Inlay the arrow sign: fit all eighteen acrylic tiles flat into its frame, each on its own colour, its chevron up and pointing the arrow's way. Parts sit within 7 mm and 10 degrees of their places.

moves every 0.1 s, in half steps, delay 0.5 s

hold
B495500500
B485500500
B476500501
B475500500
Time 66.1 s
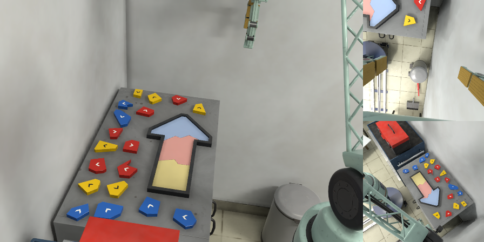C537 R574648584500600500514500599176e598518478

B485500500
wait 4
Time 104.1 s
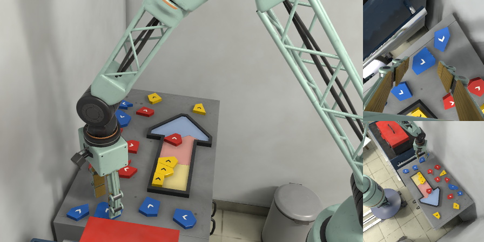C537 R459711427500600500440500580078e526530412

hold
hold
R500498500500502500479
hold
hold
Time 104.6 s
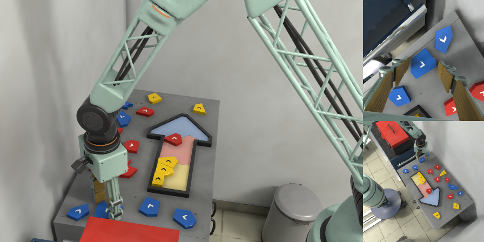C537 R459716427500600500440500580078e522533413

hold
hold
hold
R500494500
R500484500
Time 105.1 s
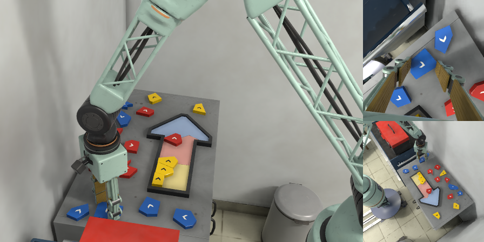C537 R459717427500600500441500581065e522533413

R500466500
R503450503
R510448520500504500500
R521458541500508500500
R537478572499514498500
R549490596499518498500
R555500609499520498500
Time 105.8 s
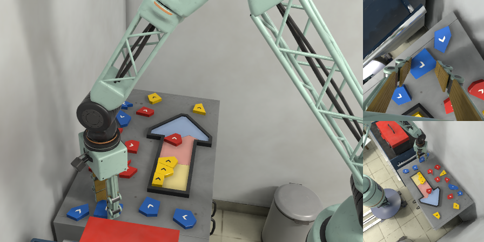C537 R458713427500600500441500581065e524531413

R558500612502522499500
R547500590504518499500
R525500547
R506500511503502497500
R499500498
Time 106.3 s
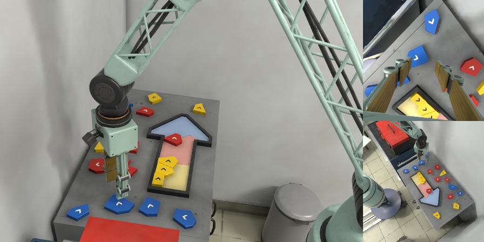C537 R466704441500600499449500586060e534525420

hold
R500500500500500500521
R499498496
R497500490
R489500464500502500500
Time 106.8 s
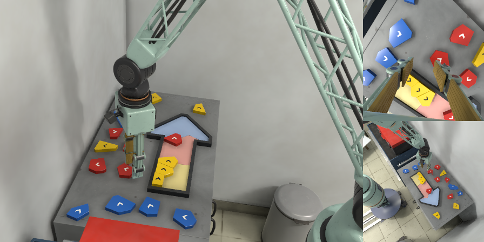C537 R475704459499600499460501591057e539524431

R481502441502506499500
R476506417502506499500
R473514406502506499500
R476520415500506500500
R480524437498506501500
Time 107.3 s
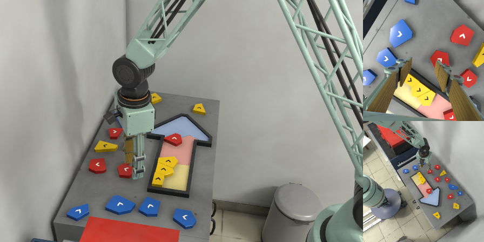C537 R474704457500600499460501591076e538524429

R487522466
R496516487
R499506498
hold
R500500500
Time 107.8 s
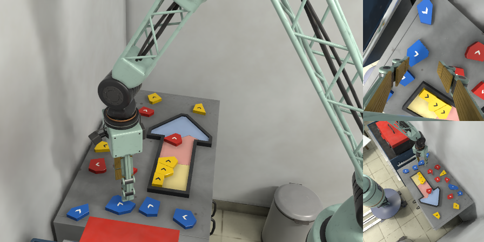C537 R468707436500600501465499594078e532526416

hold
hold
R498504501
R498508501
R498520501
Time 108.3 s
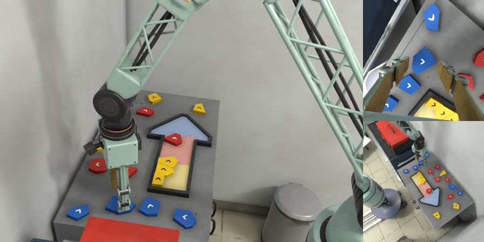C537 R467710433500600500466500594078e530527416

R500530500
R498530501
R500520500
R500508500
hold
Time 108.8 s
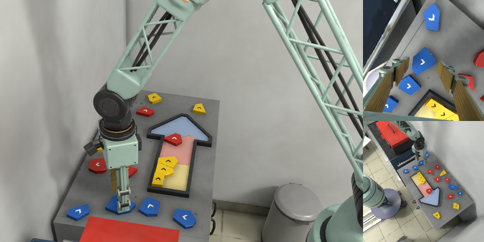C537 R467711433500600500466500594078e529528417

hold
R500500500500500500479
hold
hold
hold
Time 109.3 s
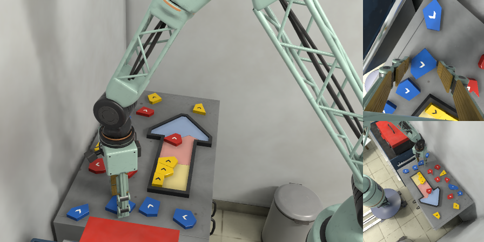C537 R467717433500600500466500594078e526531418

hold
hold
hold
hold
R500494500
R500484500
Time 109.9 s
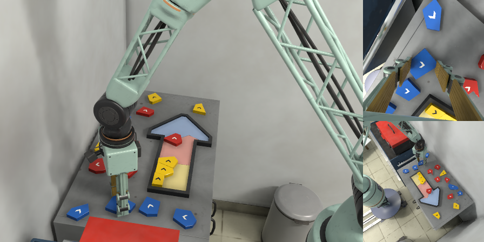C537 R467717433500600500466500594065e525531418

R500466500
R502450506
R511448522500502500500
R520458544500506500500
R535478573499510498500
R546490599499512498500
R553498615500514500500
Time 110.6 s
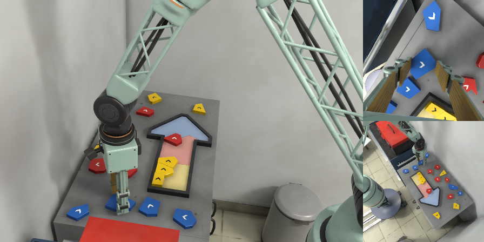C537 R467712433500600500466500594065e530527417

R556500619502516499500
R556500619503516497500
R556500619505516496500
R556502619505516496500
R558502618506516498500
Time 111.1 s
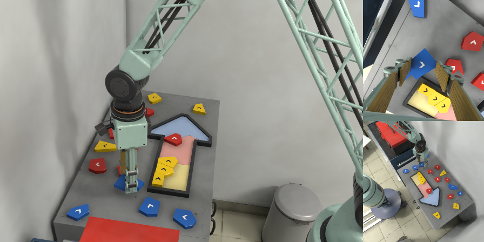C537 R474704448499600499472501596065e538523424

R557500621504516499500
R556500619503516497500
R556500619505514496500
R556502619505514496500
R557500621506516498500
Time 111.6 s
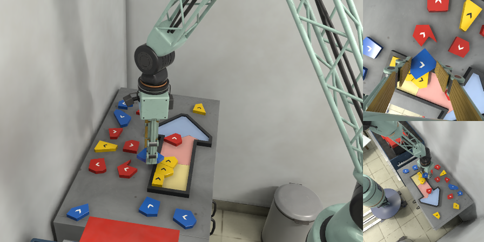C537 R490704482499600498488502599065e549524447

R556502619504516499500
R552500612504514499500
R547502603506514498500
R534508575505510496500
R520514544
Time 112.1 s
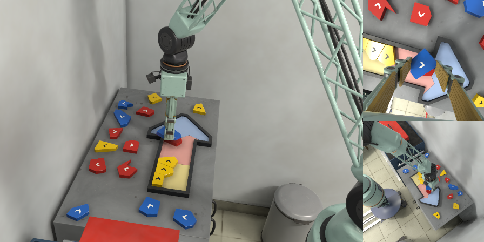C537 R503704510499600498500502600065e556527461

R508518518506502498500
R501520504504502499500
R499514498
R497508499
R498502501
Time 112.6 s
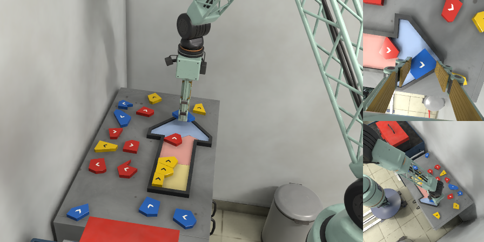C537 R517705539499600498513502599065e564533477

hold
R500500500
hold
hold
R500504500
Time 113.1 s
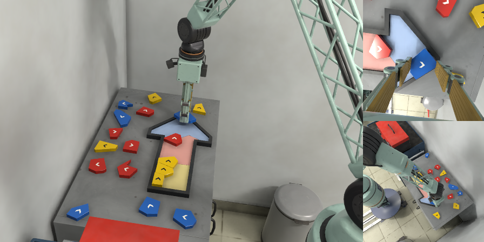C537 R517709540500600500514500599065e562534478

R500506500
R498512501
R500514500
R500516500
R500514500
R500510500
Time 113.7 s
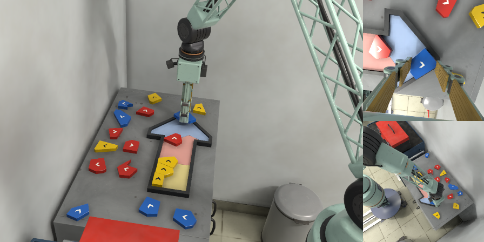C537 R517709540500600500514500599065e562534479

R501508502
hold
R501502502500500500510
R500500500500500500506
hold
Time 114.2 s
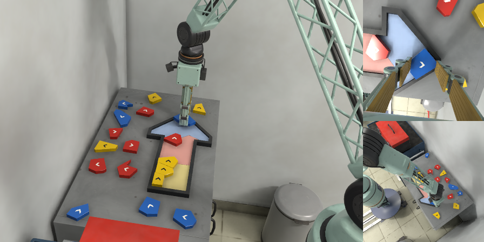C537 R517712540500600500514500599065e561536480

hold
hold
hold
R500496500
R500488500
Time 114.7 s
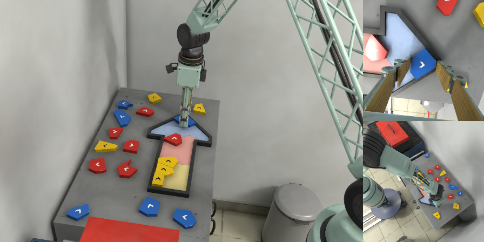C537 R517714540500600500514500599075e561537481

R499474503500498500500
R494464508500494500492
R481462527500484500500
R466470551500474500500
R451484576500462500500
R441496592500452500500
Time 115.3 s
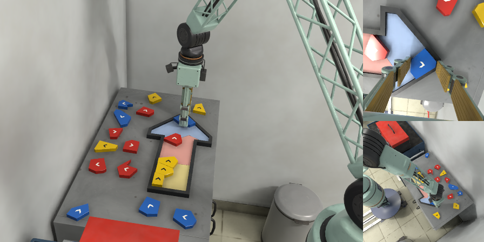C537 R517713540500600500514500599071e561536480

R433502601500446500500
R433504601502446499500
R433512601503446501500
R437520593503450503500
R451526576504462505500
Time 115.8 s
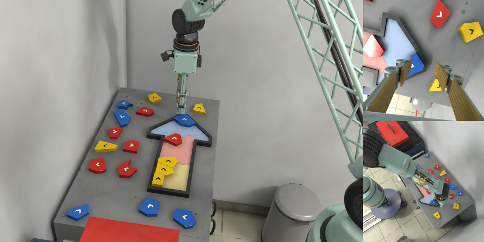C537 R510704550500600500495500600063e561538482

R466526553506474505500
R484520528506486505500
R493514511505494503500
hold
hold
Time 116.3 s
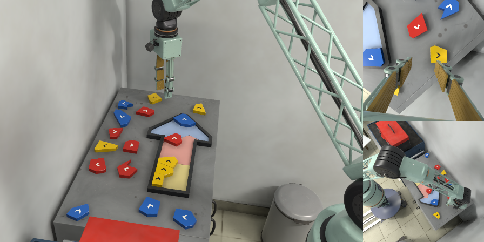C537 R492706578502600497446503584063e549562499

hold
R501504502
R500512500
R500526500
R498532501
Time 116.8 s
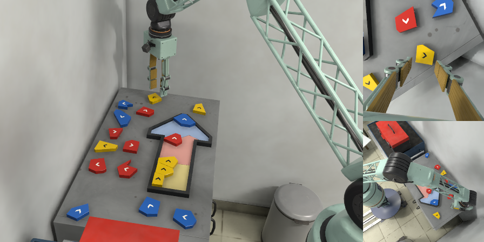C537 R489710583501600499438501578063e547566501

R499528503
R498518501
R500508500
hold
hold
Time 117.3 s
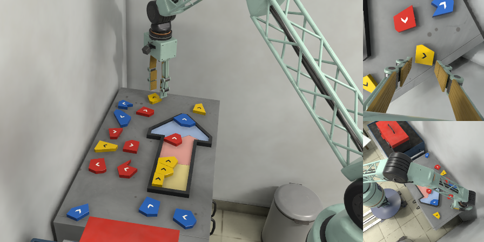C537 R489712583500600500438500578063e547566501

R500498500500498500479
hold
R500500500500500500500
hold
hold
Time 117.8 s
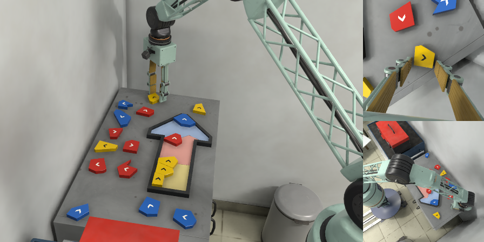C537 R488717583500600500438500578063e546569503

hold
hold
R500500500500500500490
hold
hold
